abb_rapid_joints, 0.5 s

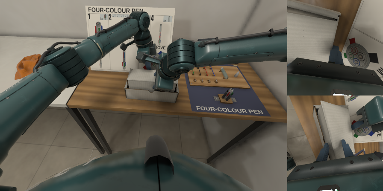R joints 102 26 -106 113 63 -63 6, 483 -12 864, 51 22 -83, 86 -4 52, 41. L joints 80 2 -68 41 77 -90 123, 610 22 825, 0 -20 -98, 100 -5 1, 0. Torso joints 276. Base. Camera 107 6 1201, 66 5 -75, 8 -100 0
T_ROB_R: MoveAbsJ [102.2,25.8,-105.9,113.2,62.7,-62.9,5.9], vmax, fine, tool0;
T_ROB_R: g_MoveTo 41.2;
T_ROB_L: MoveAbsJ [80.1,2.1,-68.3,40.8,76.8,-89.5,123.0], vmax, fine, tool0;
T_ROB_L: g_MoveTo 0.0;
Set_torso [276.0];
Set_base [0.0,0.0,0.0];

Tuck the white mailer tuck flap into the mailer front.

T_ROB_R: MoveAbsJ [101.5,19.2,-104.3,100.6,82.9,-70.8,-4.3], vmax, fine, tool0;
T_ROB_R: g_MoveTo 60.3;
T_ROB_L: MoveAbsJ [80.1,2.1,-68.3,40.7,77.0,-89.8,122.9], vmax, fine, tool0;
T_ROB_L: g_MoveTo 3.2;
Set_base [0.2,0.1,0.0];
